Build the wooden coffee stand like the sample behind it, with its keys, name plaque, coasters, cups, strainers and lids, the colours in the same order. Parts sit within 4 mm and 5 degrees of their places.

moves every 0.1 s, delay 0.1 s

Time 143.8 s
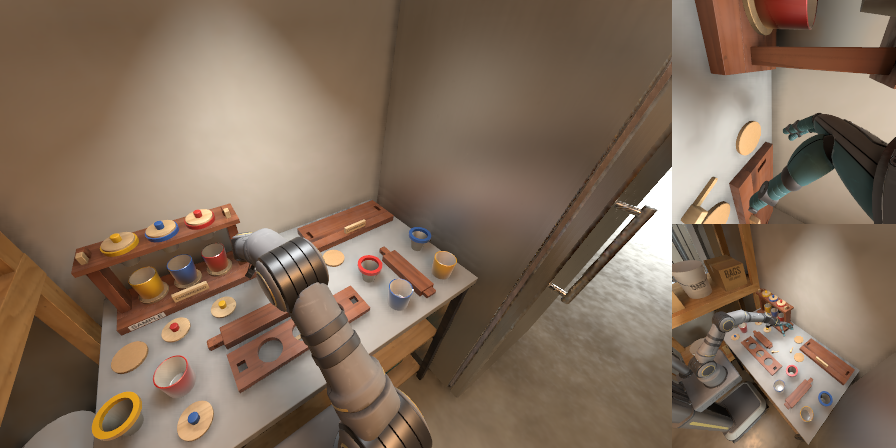C539 R448650404557572540438505578081t513490603i520589604m505589605e482574313

R447501454488496510500
R447502454487496511500
R447502454487495511500
R447503454487495511500
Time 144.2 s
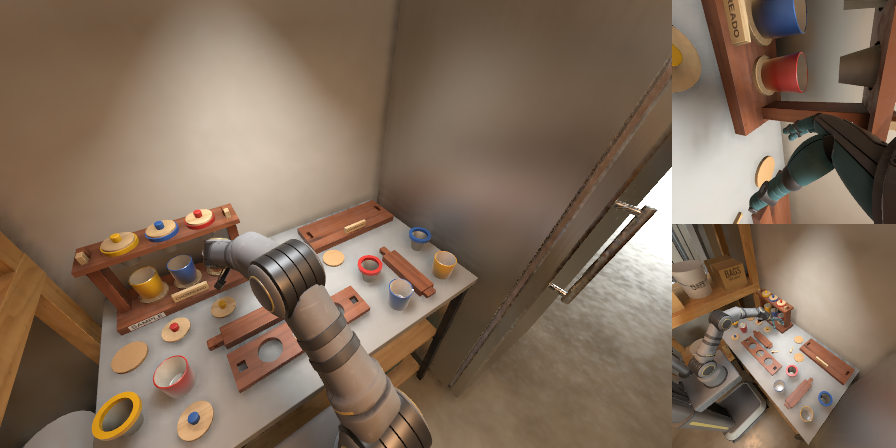C539 R430651389546583532434508574081t513490603i520589604m505589605e481573311

R448504454487495511500
R448506454488495510500
R448506454489495510500
R448507453490495510500e488510499
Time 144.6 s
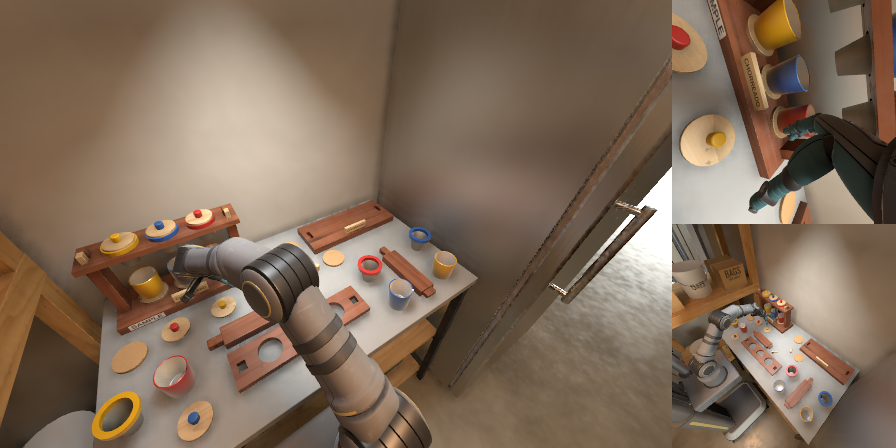C539 R412653374534591522428510569081t513490603i520589604m505589605e478575309

R449508453490496510500
R449509453491496510500
R448510454492496510500
R448512454494496509500
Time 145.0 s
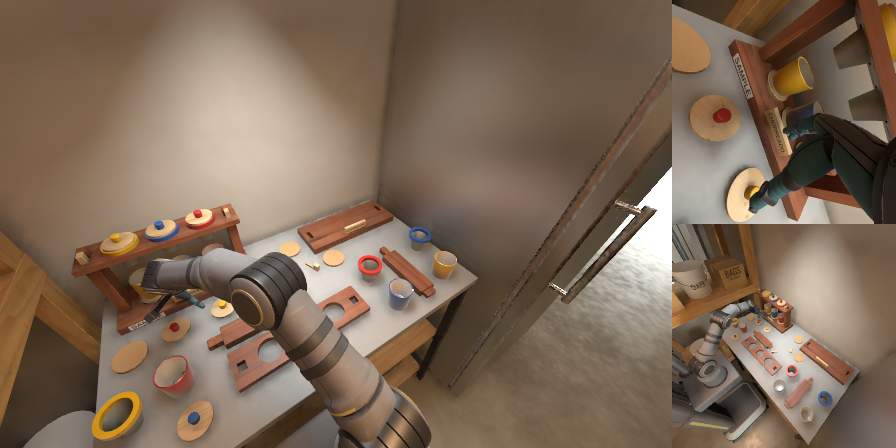C539 R395656359523596514424509565081t513490603i520589604m505589605e473579309

R448513454494496509500
R449514454494496510500
R449515455494496510500
R450517456493496511500
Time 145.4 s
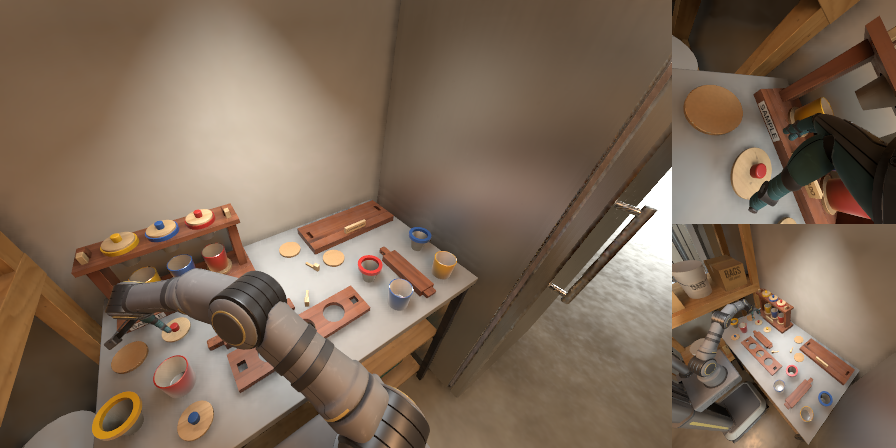C539 R377661344512599508421505561081t513490603i520589604m505589605e465587305

R455519461493496511500
R465519470493496510500
R478516481494497507500
R489510491
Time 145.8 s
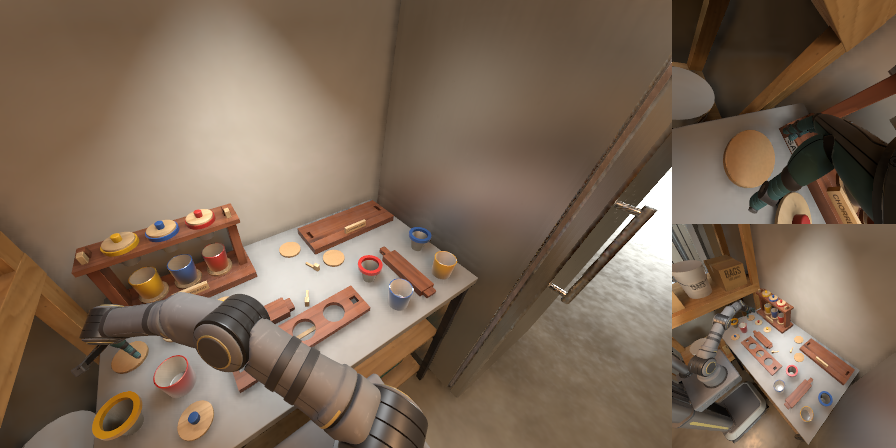C539 R364667333502600501418501558081t513490603i520589604m505589605e459596303

R496505497
hold
hold
hold
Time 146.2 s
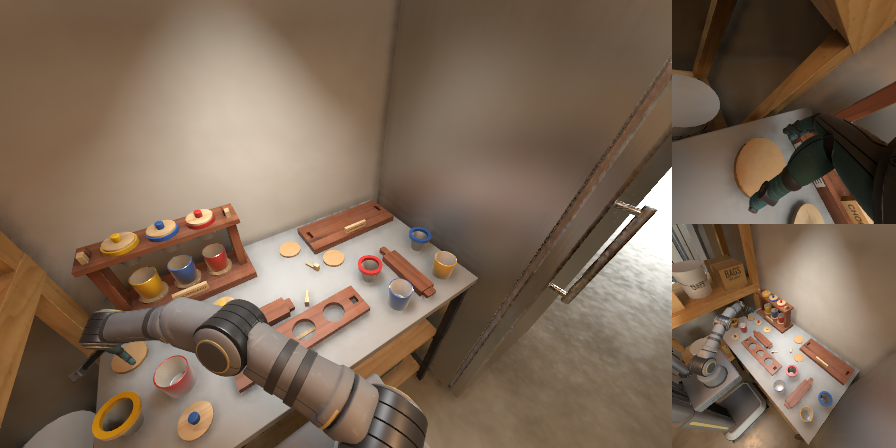C539 R362668332500600500418500557081t513490603i520589604m505589605e459598303

hold
hold
R501499501
R501498502
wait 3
R501507500
R502514501
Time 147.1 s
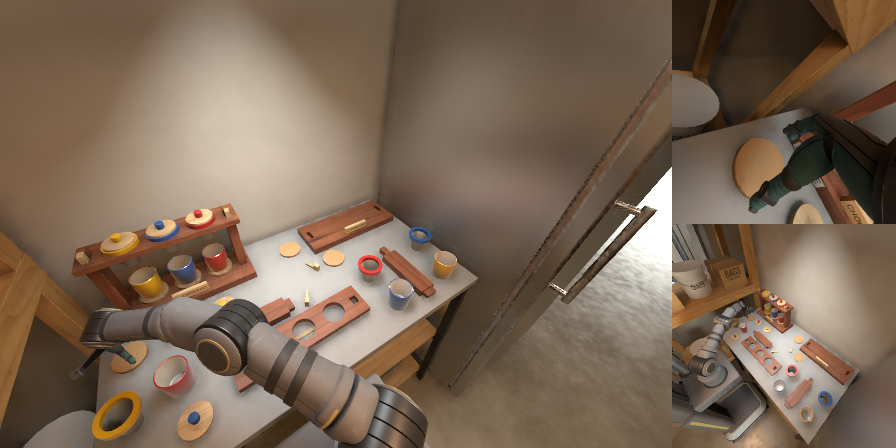C539 R362668332500600500418500557081t513490603i520589604m505589605e459598303

R502518501
R502516502
R501514501
R501511501
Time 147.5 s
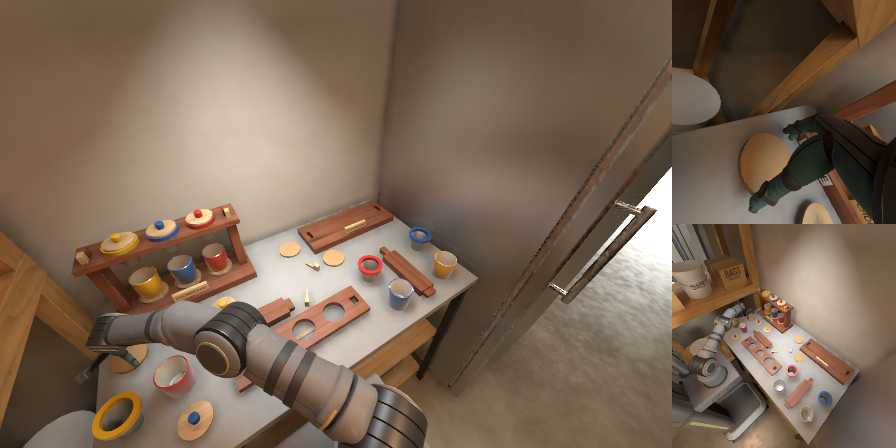C539 R363673332500600500418500557081t513490603i520589604m505589605e458600303

R501507501
R501504501
hold
hold
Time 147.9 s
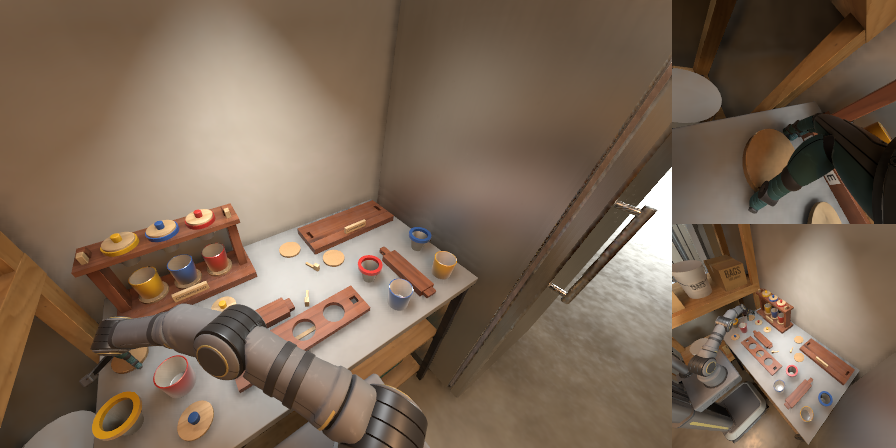C539 R363676333500600500418500557081t513490603i520589604m505589605e458602303

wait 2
Rt500505501i500495501m500495500
Rt500511501i500489501m500489500
Rt500508501i500488501m500488500
Rt500502500i500499500m500499500
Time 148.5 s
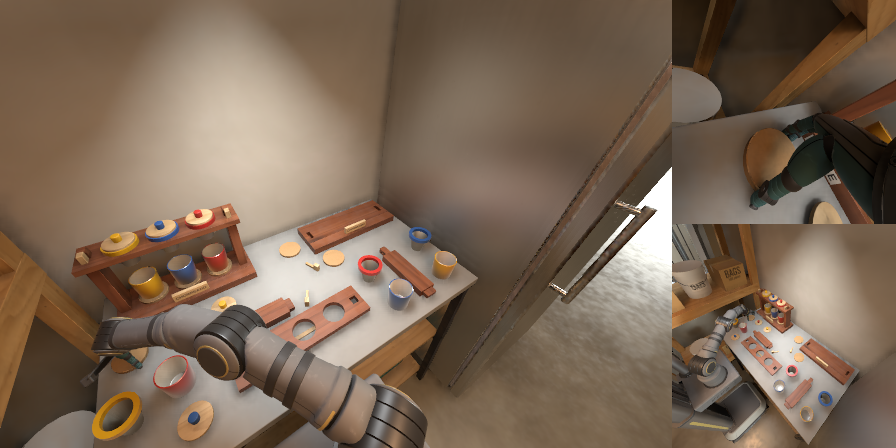C539 R363676333500600500418500557076t513494604i520583605m505583605e458602303

Rt500508502i500500501m500501500
Rt500516503i499497502m500499501
Rt500518503i499492502m500494501
Rt501515502
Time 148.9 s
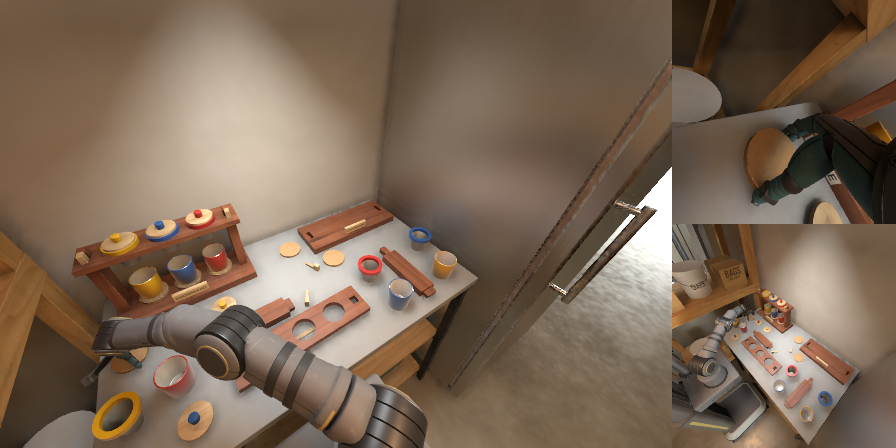C539 R363676333500600500418500557076t513497605i520585605m505585606e458602303

Ri499490501m500491500
Rm500492500
hold
Rt501515501
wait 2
R503490501
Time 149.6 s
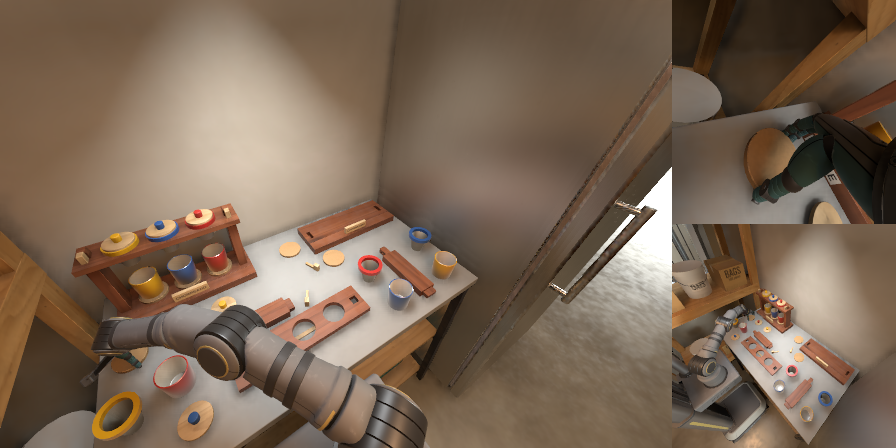C539 R363676333500600500418500557075t513496605i520584605m505583606e458602303

R506480504
R516469511500502500500
R527463520500504500500
R535461528499505499500e527459515
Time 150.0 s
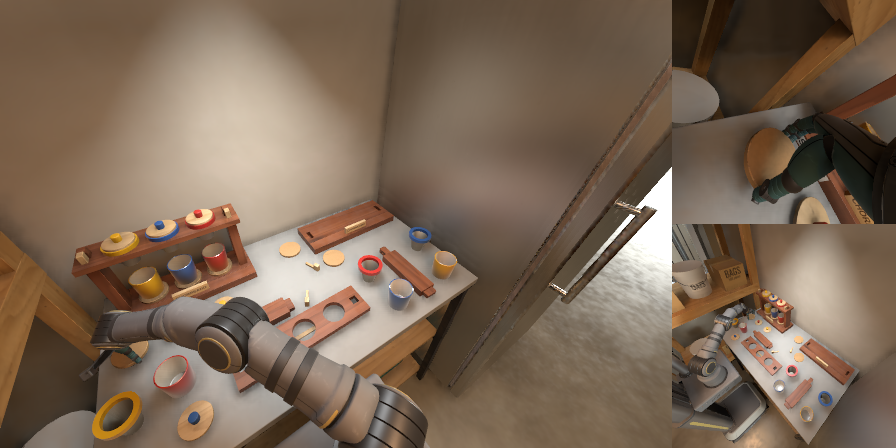C539 R367668335500600500419500558074t513497605i520583605m505583606e461594304

R537463534499506499500e529465517
R533470533499505498500
R526479528499504498500
R516488518
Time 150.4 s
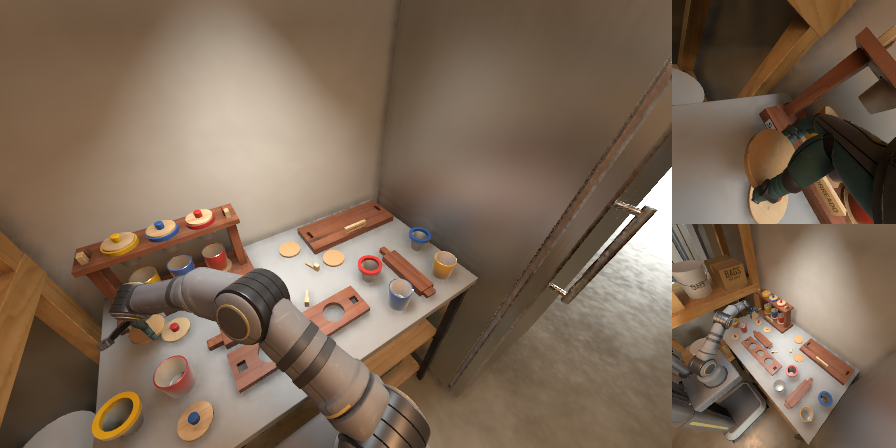C539 R377658345502600499422502563074t513497605i520583605m505583606e469584309

R508494509
hold
hold
hold
B500497500
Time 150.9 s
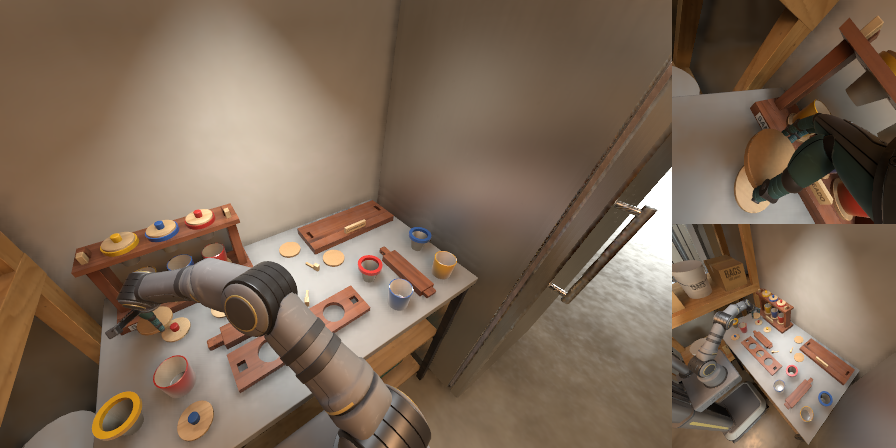C539 R379657347502600498423503564074t513497605i520583605m505583606e471583310

B501489500
Rt499515502 B501478500
B502466500
B502455500
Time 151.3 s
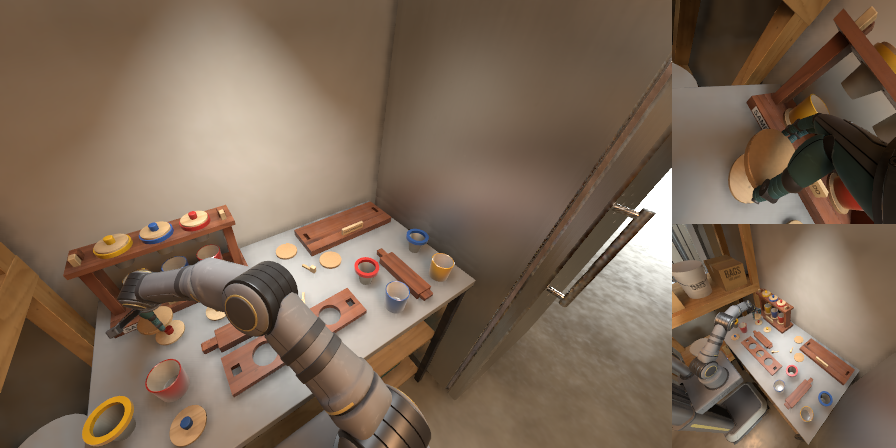C539 R389656343502600499420503560074t512496605i520583605m505583606e482582309

B503446499
B503440499
B504435500
B504432500
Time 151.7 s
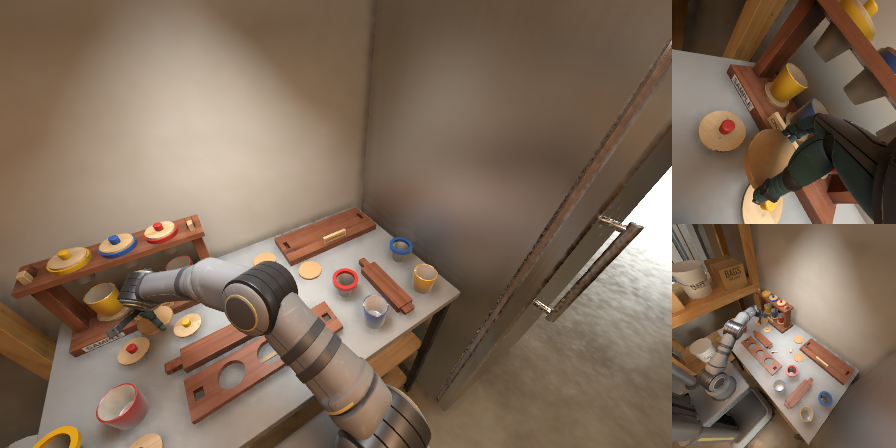C538 R385657348502600499422503562074t512496605i520583605m505583606e477584313

B504432499
B503434499
Rt501515501i499492502 B503438500
B503445500
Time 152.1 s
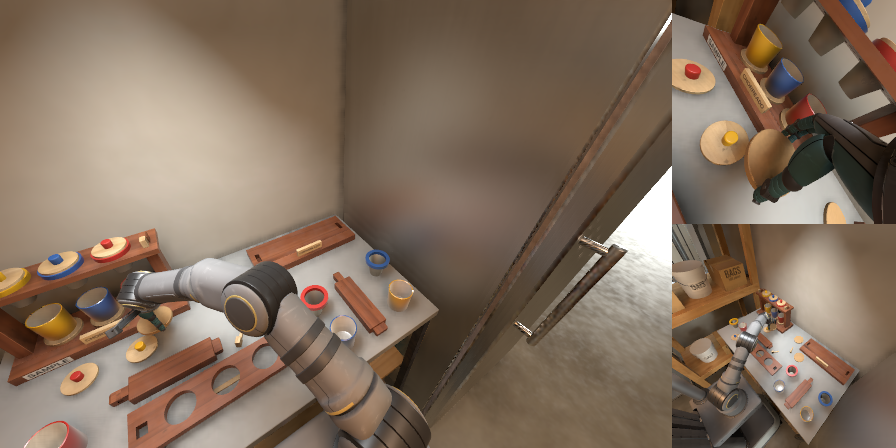C539 R385656349502600498421503562074t512497605i520583605m505583606e477582314

B503453500
B502463499
B501473500
B501486500
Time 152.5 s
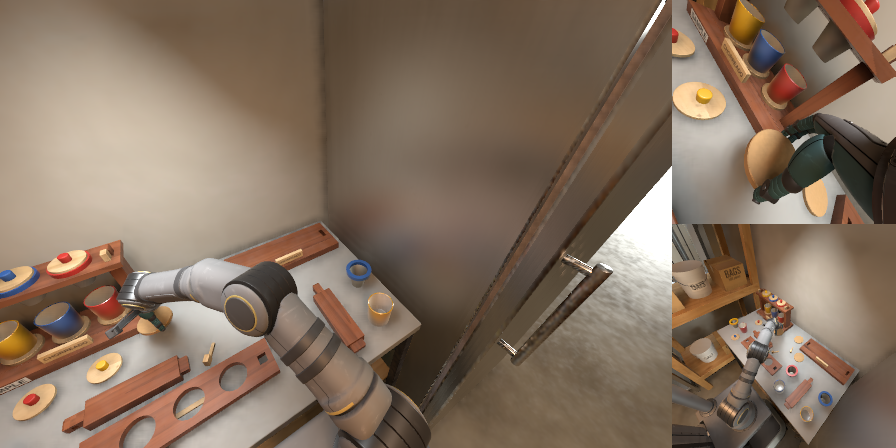C538 R381654347502600498422503563074t512497605i520583606m505583606e473580310

hold
hold
hold
hold
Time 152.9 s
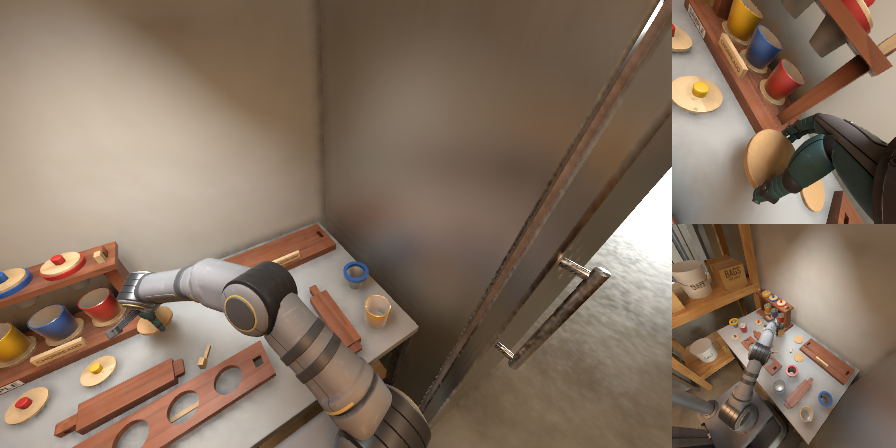C538 R380655347502600499422503563074t512497605i520583606m505583606e472581310

hold
R508499514500503500500
R515498528500506500500
R524499545500510500500
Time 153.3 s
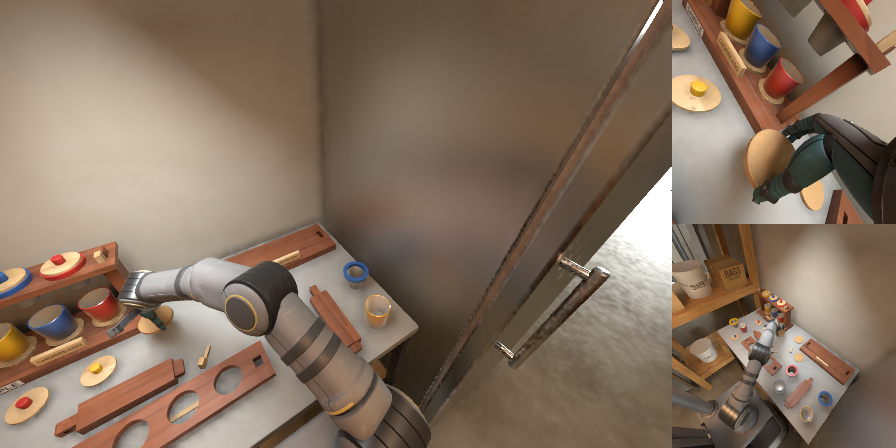C538 R381655350502600499424503565074t512497605i520583606m505583606e472581311

R530500554500513501500
R535503560501515501500t502515502
R537505562501517501500
R539506561501517500500
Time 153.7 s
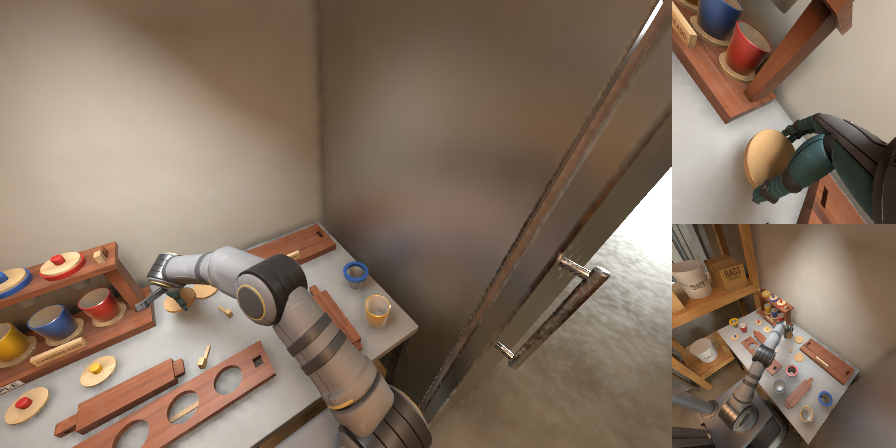C538 R392656368501600499435502576074t513497605i520583606m505583606e476582316

R540507560501518500500
R543508559501518500500
R544507558501518501500
R546506557501517501500
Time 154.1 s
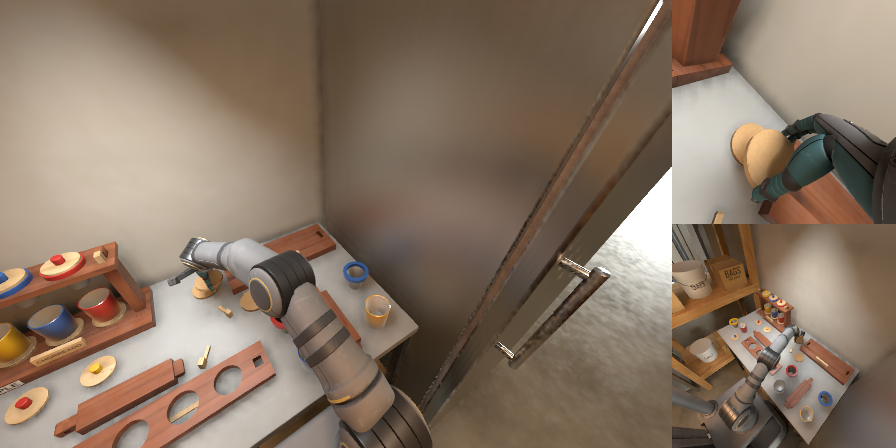C538 R405658387501600499451501587074t514497605i520583606m505583606e478585321

R546504556501516501500t500515501i499491501
R547503554501514500500
R545504551500512500500
R537508542500508500500
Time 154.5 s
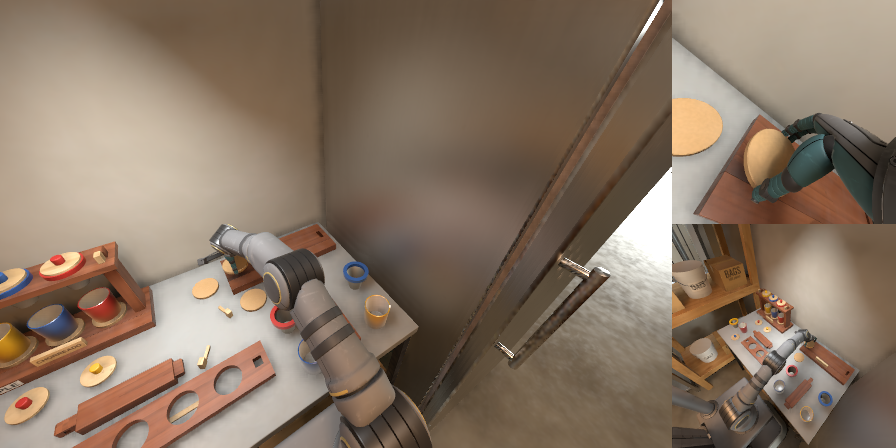C538 R420660405500600500467500594074t514496605i520583605m505583606e482590326

R527512530
R516511517
hold
Rt499515501
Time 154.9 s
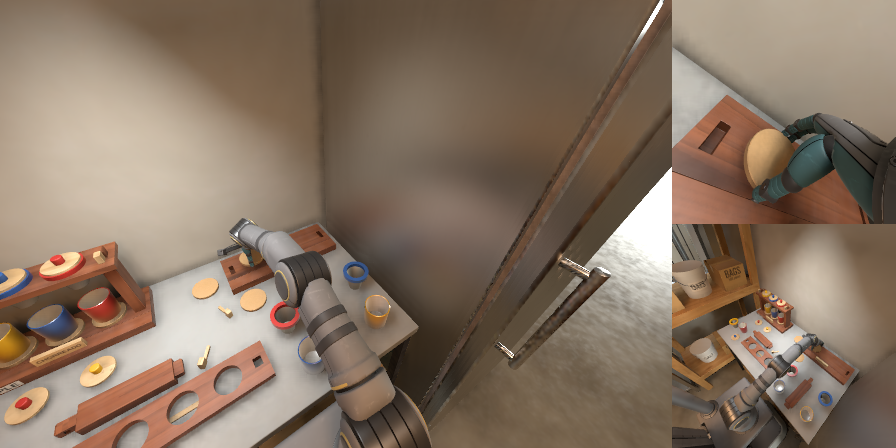C538 R427663412500600499470501595074t514496605i520583605m505583606e485594329

hold
hold
hold
hold
hold
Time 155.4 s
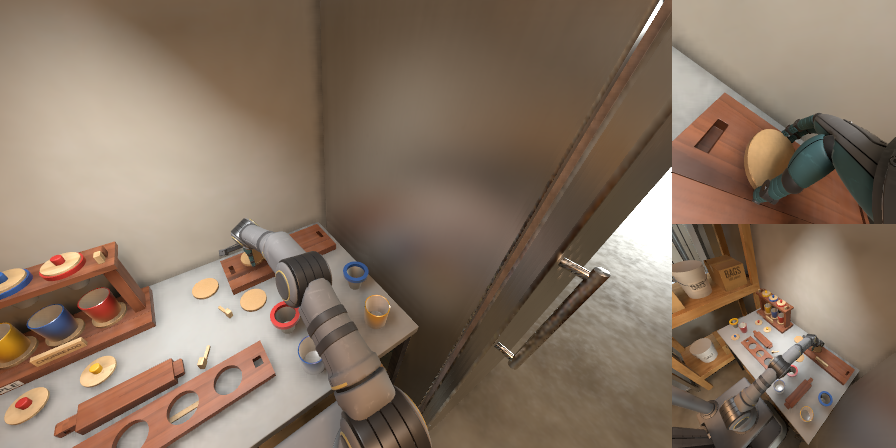C538 R427663412500600500470500595074t512496604i520583605m505583606e485594330

R500499500
R499499499
hold
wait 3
R500504500500500502500
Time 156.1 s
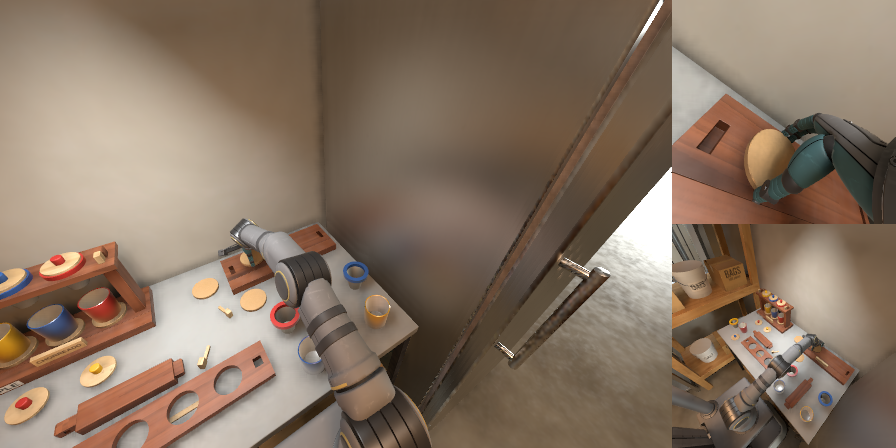C538 R426663412500600500470500595074t512496604i520583605m505583606e484594329

R500508499500500503500
R500511499500500504500
R500510499500500504500
R500507500
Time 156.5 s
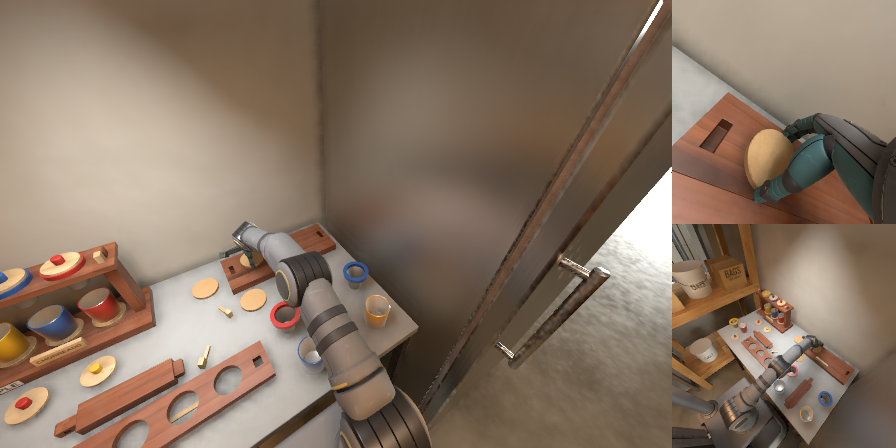C538 R426666412497600500470499595074t512496604i520583605m505583606e485594330

R500504500
hold
R501501500
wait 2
Rt501507501i500496501m500497500
Rt499500500i500499500m500499500
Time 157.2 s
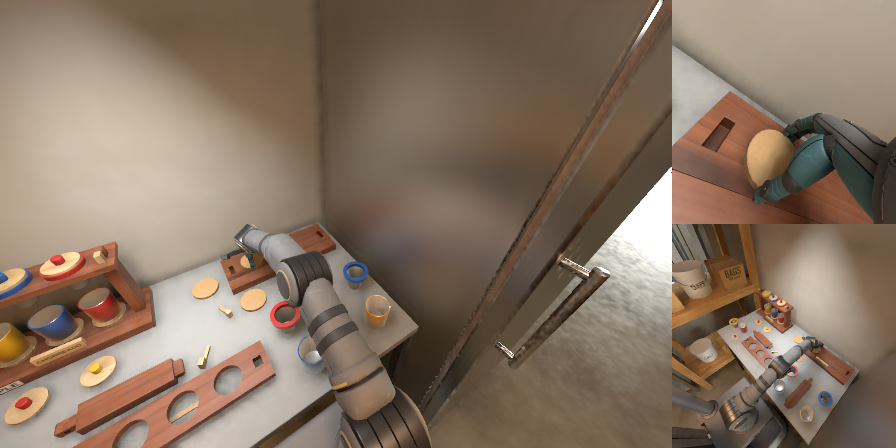C538 R426667412495600500470499595077t512495604i520584605m505584605e485594330

Rt500499500i500501500m500501500
Rt500499500i500502500m500502500
Rt500498500m500503500
Rt500498500i500502500m500503500
Rt500495499i500503499m500504500
Ri500503499
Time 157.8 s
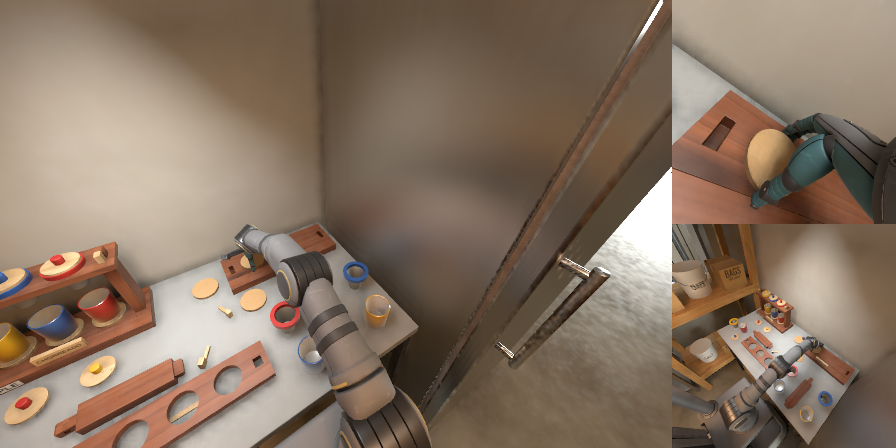C538 R426667412495600500470499595081t512492604i520587605m505588605e485595330

Rt501498499
hold
R500494500500501500500e503498501
R500486500
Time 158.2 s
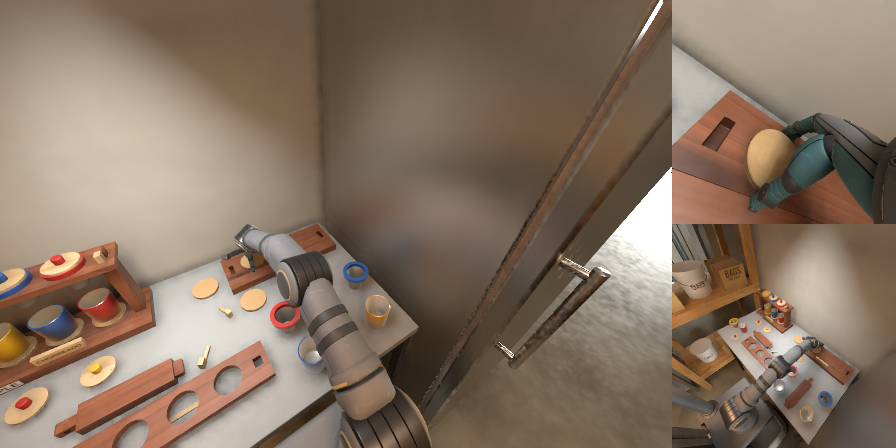C538 R426667412495600500470499595081t513490603i520587605m505589605e485595330

R501478493500505501500
R503474482500510503500
R506476469499515505500
R508482459498519506500
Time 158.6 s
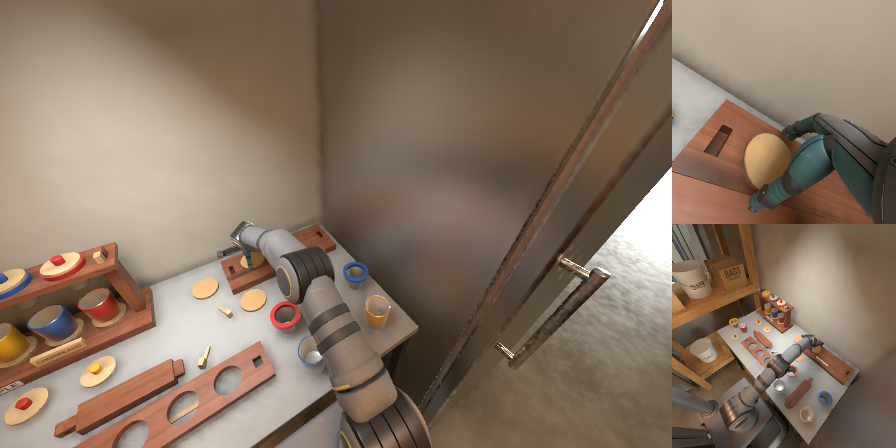C539 R425661405493600500477498597081t513490603i520587605m505589605e485587324

R510490454497521506500
R511497453498521506500
R512501454499521505500
R513504455500521505500
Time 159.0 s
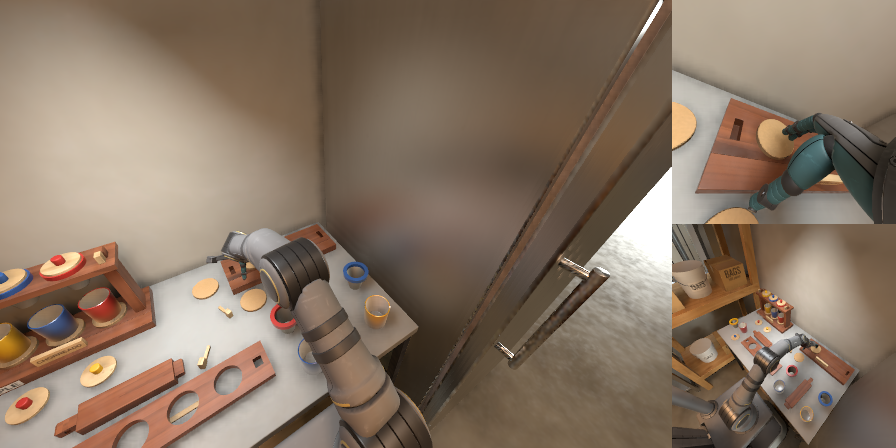C538 R429658392486599501502499600081t513490603i520587605m505589605e483573314

R513508457500521505500
R514512458500521504500
R512517465500519504500
R510522474500515503500e488502485
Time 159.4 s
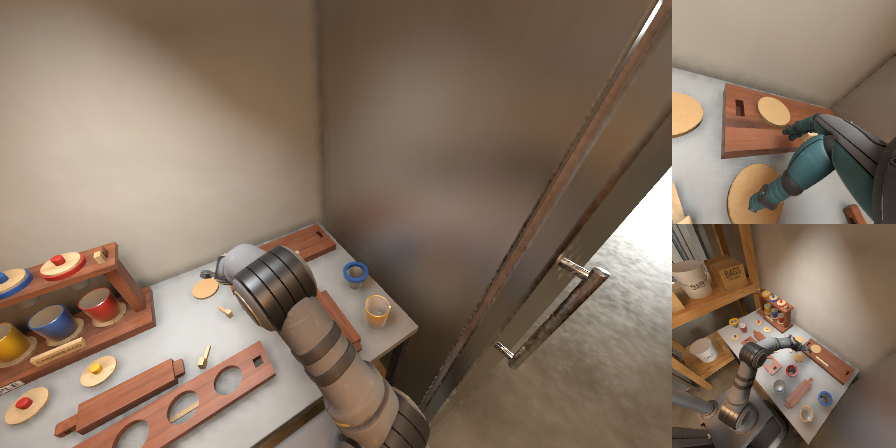C538 R433661379482598505524500597081t513490603i520587605m505589605e479569303

R506521485500510502500
hold
R502507498
R501502500
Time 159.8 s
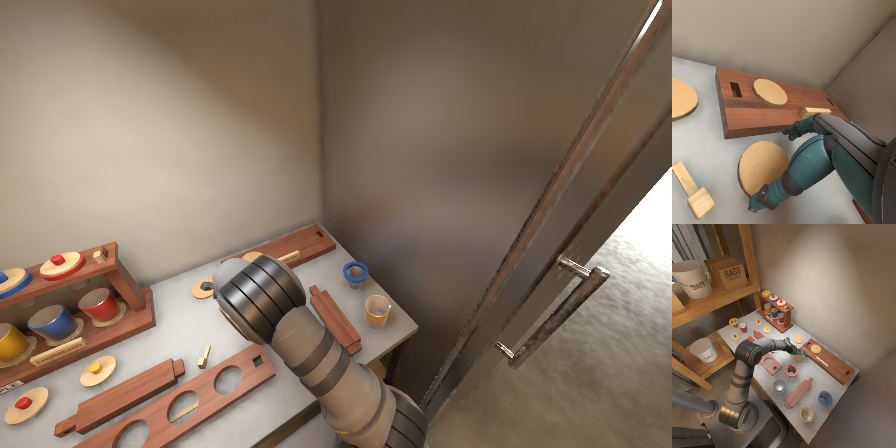C538 R434667375481598507533500594081t513490603i520587605m505589605e476570301

hold
hold
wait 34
R501507501
R501513501
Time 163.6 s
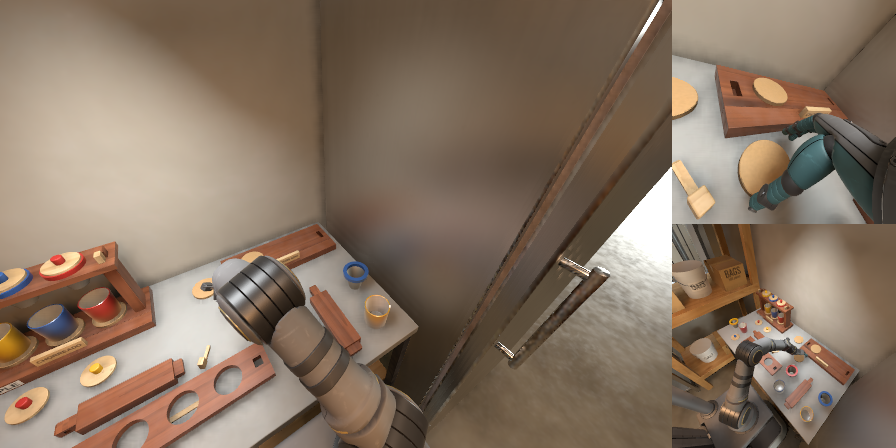C538 R434667375481598507533500594081t513490603i520588605m505589605e476570301

R501517501
R501516501
R501513501
R501510501
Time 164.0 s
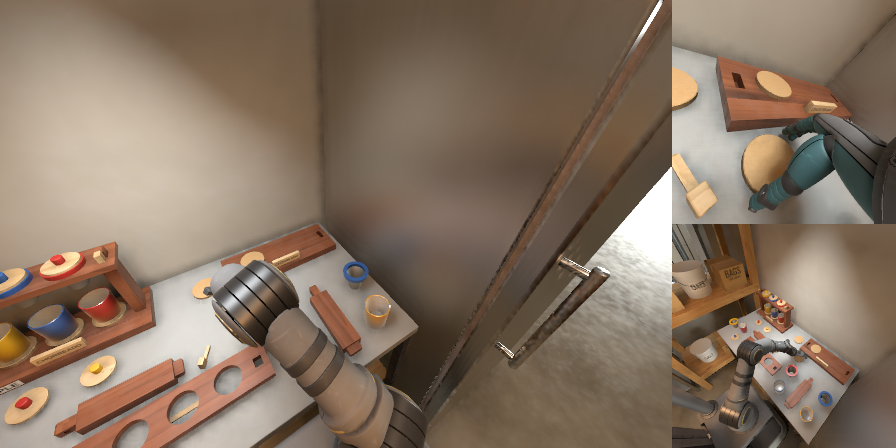C538 R434672375481598507533500595081t513490603i520588605m505589605e473573302

R501507501
R501505501
hold
hold
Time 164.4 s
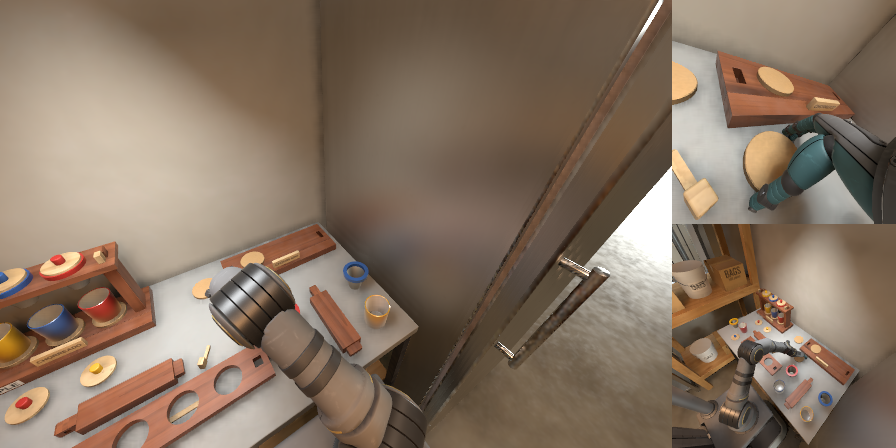C538 R435674376481598507533500594081t513490603i520588605m505589605e472574302

hold
Rm500501500
Rt500508502i500497501m500498500
Rt500511502i500492501m500492500
Ri500489500m500488500
Rt500502500i500494500m500487500
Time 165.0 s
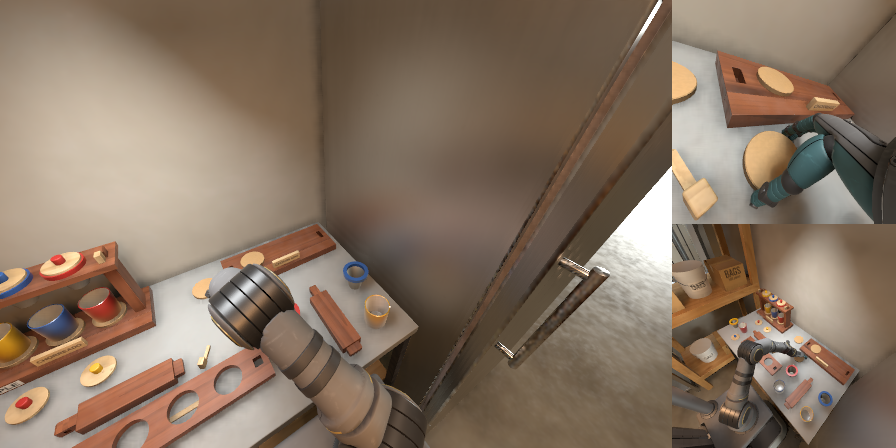C538 R435674376481598508533499594078t513495604i520584606m506587605e472574302

Rt500507502i500501500m500501501
Rt501515502i499501501m499501501
Rt501521502i499497501m499499501
Rt500517502i499493502m499495501
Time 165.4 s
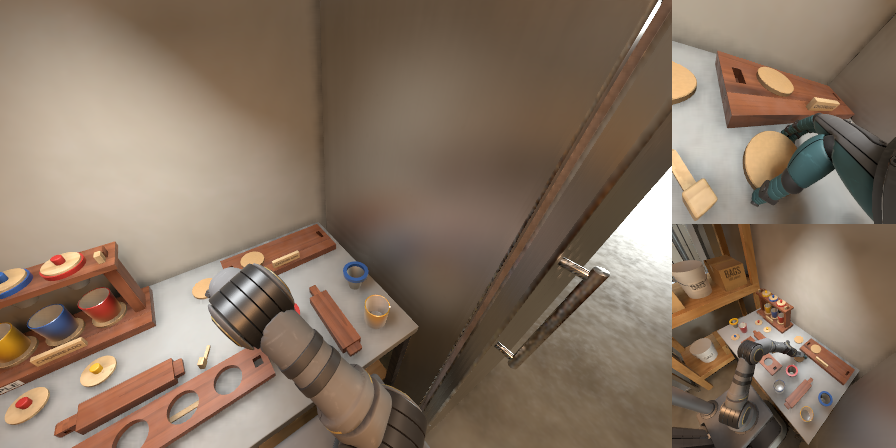C538 R435674376481598507533499594076t513497605i520585606m506585605e472574302

Rt500515501i499491502m500493501
Ri499490502m500492501
hold
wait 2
R501491500
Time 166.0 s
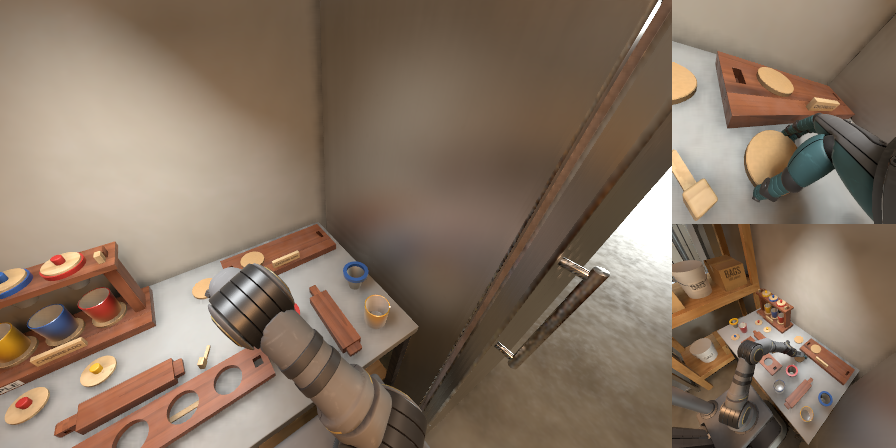C538 R435674376481598507533499594074t513498605i520585606m506585605e472574302

R502480502
R505466508
R510458516
R516456530
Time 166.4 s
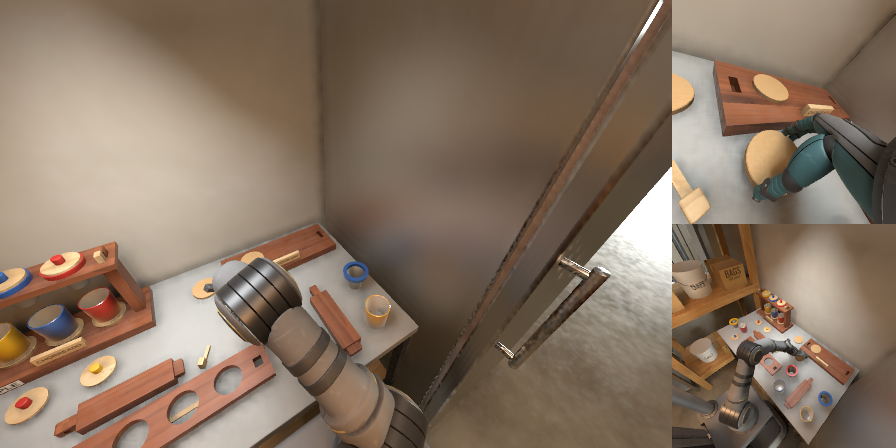C538 R436666377481598507533500594074t513498605i520585606m505585606e477570302

R521458542
R524465554
R526473561
R526482565500499500500
